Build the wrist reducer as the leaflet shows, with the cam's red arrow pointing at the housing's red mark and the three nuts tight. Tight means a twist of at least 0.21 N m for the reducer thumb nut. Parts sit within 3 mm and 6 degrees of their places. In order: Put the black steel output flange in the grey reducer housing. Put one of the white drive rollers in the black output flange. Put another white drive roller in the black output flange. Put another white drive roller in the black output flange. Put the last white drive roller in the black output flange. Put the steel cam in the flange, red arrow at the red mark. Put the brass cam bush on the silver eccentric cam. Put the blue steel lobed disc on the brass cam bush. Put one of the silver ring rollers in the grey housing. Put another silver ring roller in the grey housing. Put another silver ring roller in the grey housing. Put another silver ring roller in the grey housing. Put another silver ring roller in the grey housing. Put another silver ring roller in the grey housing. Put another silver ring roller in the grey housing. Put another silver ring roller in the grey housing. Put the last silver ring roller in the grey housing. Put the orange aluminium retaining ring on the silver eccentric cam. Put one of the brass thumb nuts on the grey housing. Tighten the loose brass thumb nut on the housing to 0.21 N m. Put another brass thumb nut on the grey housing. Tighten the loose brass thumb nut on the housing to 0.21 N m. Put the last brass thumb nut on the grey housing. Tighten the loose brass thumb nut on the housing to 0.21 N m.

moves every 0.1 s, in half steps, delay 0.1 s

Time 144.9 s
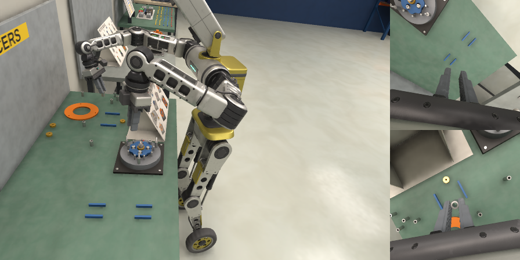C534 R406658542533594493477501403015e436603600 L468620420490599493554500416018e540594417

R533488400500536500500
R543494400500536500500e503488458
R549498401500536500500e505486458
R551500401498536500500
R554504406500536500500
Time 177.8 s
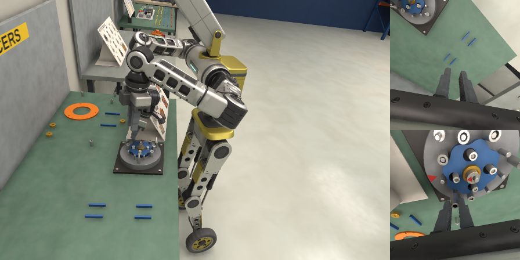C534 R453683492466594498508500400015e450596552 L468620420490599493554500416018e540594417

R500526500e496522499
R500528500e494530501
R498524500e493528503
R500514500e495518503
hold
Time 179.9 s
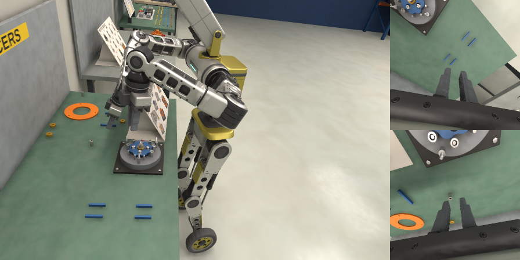C534 R426669488464593499502500400020e447597557 L468620420490599493554500416018e540594417

R397478523501506504500
R402484541499508504500
R411490560499508504500
R421496576500506502500
R427498583500506502500
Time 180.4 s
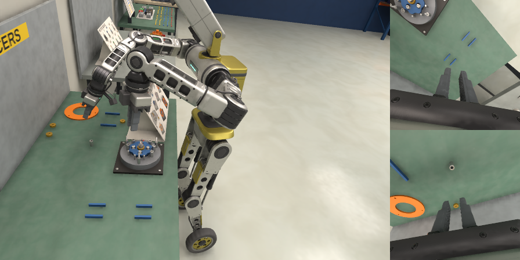C534 R400665498461592502495500400020e444599562 L468620420490599493554500416018e540594417

R431500584499506504500
R431500586501508504500
R431500586502508502500
R431500586500506502500
R431500586500506502500
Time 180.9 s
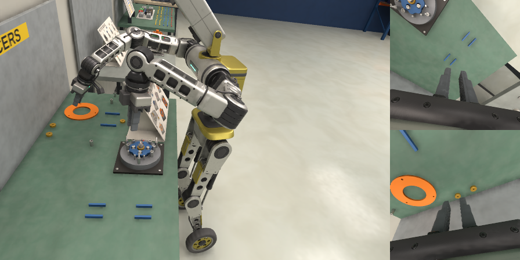C534 R381664521460591505489500401020e438599578 L468620420490599493554500416018e540594417

R431500586502506502500
R431500584502508502500
R431500586499508504500
R431500586499506504500
R435502589502506502500
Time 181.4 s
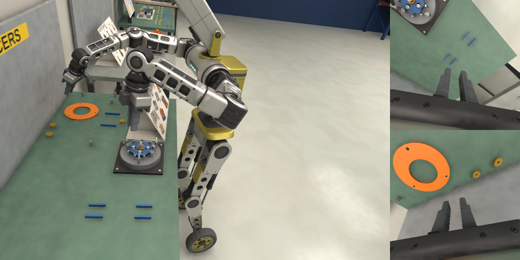C534 R362664544458590507483500401020e436602589 L468620420490599493554500416018e540594417

R441504590502508502500
R454510594499508504500
R469520600499508504500e498506546
R491530604501508504500
R512538599502506502500
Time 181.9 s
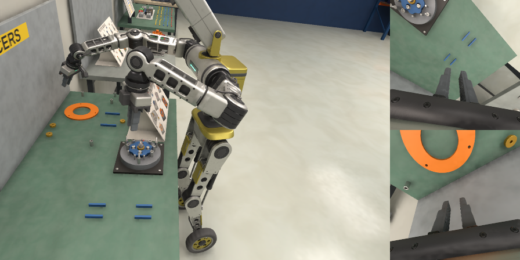C534 R350668570456589511476500403020e435606597 L468620420490599493554500416018e540594417

R527542596502506502500
R533544595500506502500
R535544593500506502500
R535546593502508502500
R525546579502506502500
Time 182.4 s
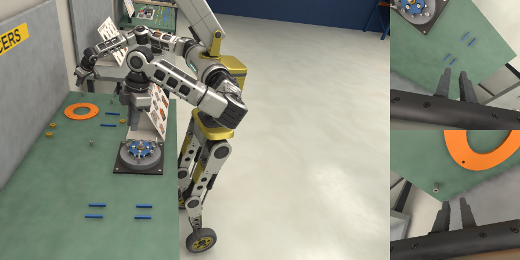C534 R357679596455588514471500404020e440606620 L468620420490599493554500416018e540594417

R509548556
R497538530500502500500
R496518512
hold
hold
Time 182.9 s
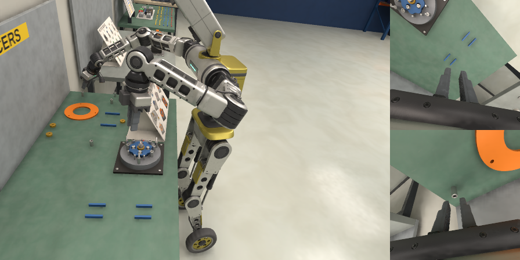C534 R359688606455588515468500405020e443610627 L468620420490599493554500416018e540594417

hold
R489516504500500500512
R480532509
R478540511
R479536507
R483532505
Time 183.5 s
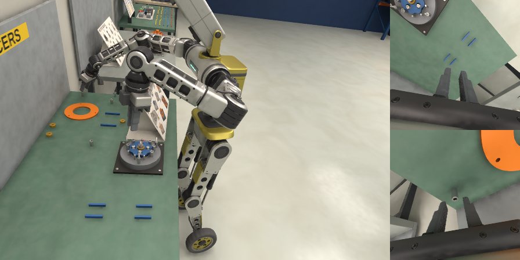C534 R356694608455588515468500405032e441614623 L468620420490599493554500416018e540594417

R487526506
R491514503
hold
hold
R500500500
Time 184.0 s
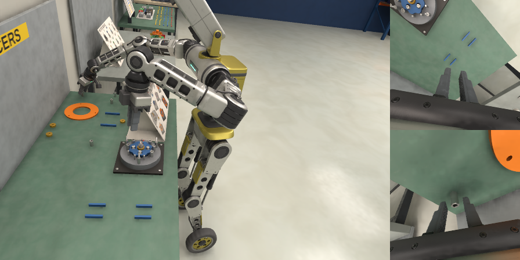C534 R353699609455588515468500405032e440619619 L468620420490599493554500416018e540594417

R500500502500500500468
hold
R500500500
hold
R502496498
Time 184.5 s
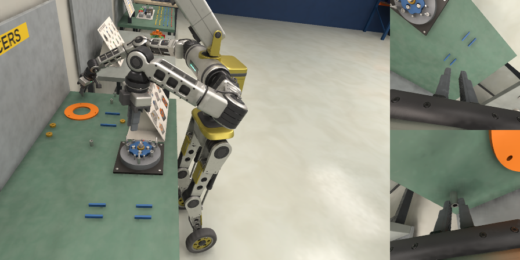C534 R353699609455588515468500405015e440619619 L468620420490599493554500416018e540594417

R513474494
R525450486
R528442464500494500500
R527450437500490500500e503456507 Le500500500
R517464412500484498500
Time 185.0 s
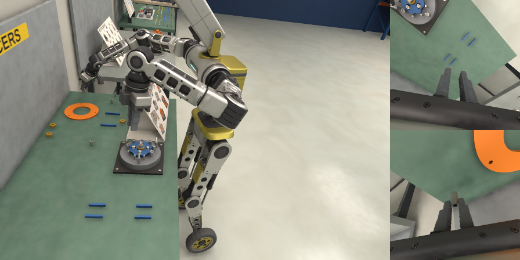C534 R358689603454588514471500404015e442612624 L468620420490599493554500416018e540594417

R509476394500482498500
R506484388500480500500
R504484387500480500500
R506484390500480500500
R506484390500480500500
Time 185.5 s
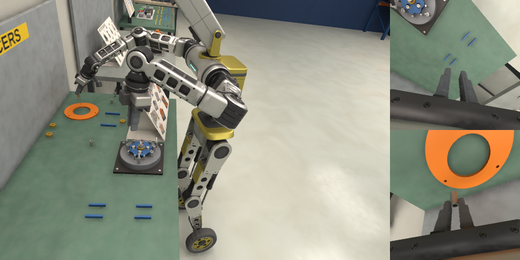C534 R360683575453588506487500401015e438607615 L468620420490599493554500416018e540594417

R508484390500478500500
R512484390498478500500
R520484392498480500500
R530484393500480500500
R542486395500478502500e498486449
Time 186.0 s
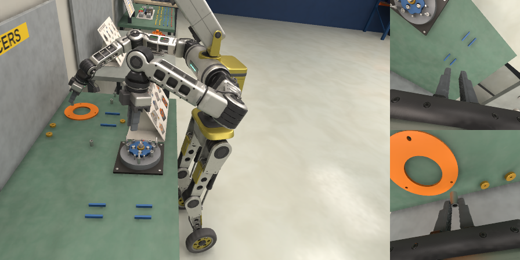C534 R364679545453588497507500400015e435607600 L468620420490599493554500416018e540594417

R551488401500478502500
R560490409500478500500
R565490411500480500500
R569492412500480500500
R571492412500480498500
